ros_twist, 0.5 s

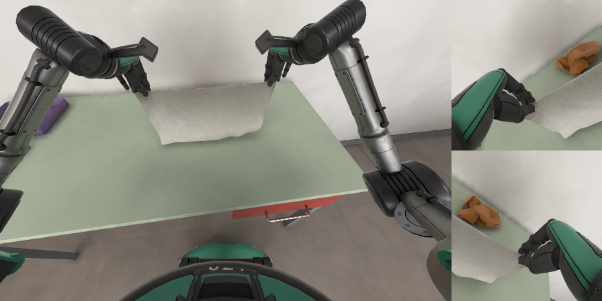R 580 -132 1056, 28 4 -96, 95 14 28, 1, tips 14 36 125, 22 51 126, 5 53 126, -12 47 122, -28 49 110. L 529 231 1053, 27 4 -96, -95 -13 -27, 0, tips 15 -38 125, 22 -52 126, 6 -52 126, -13 -47 122, -28 -49 110. Base. Head 0 46. Camera 133 0 1289, 60 0 -80, 0 -100 0

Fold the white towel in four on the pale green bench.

right_twist: {linear: {x: -0.065, y: -0.010, z: -0.051}, angular: {x: -0.04, y: 0.25, z: 0.00}}
right_gripper: {position: 0.000}
right_thumb: {thumb_x: -0.001, thumb_y: 0.002, thumb_z: -0.001}
right_index: {index_x: 0.000, index_y: 0.000, index_z: 0.000}
right_middle: {middle_x: 0.002, middle_y: -0.002, middle_z: 0.000}
right_ring: {ring_x: 0.000, ring_y: 0.000, ring_z: 0.000}
right_little: {little_x: 0.000, little_y: 0.000, little_z: 0.000}
left_twist: {linear: {x: -0.065, y: -0.009, z: -0.051}, angular: {x: -0.04, y: 0.25, z: 0.00}}
left_gripper: {position: 0.000}
left_thumb: {thumb_x: 0.000, thumb_y: 0.000, thumb_z: 0.000}
left_index: {index_x: 0.000, index_y: 0.000, index_z: 0.000}
left_middle: {middle_x: 0.000, middle_y: 0.002, middle_z: 0.000}
left_ring: {ring_x: 0.000, ring_y: 0.000, ring_z: 0.000}
left_little: {little_x: 0.000, little_y: 0.000, little_z: 0.000}
cmd_vel: {linear: {x: 0.000, y: 0.000}, angular: {z: 0.000}}
head: {pan: 0.00, tilt: 0.00}
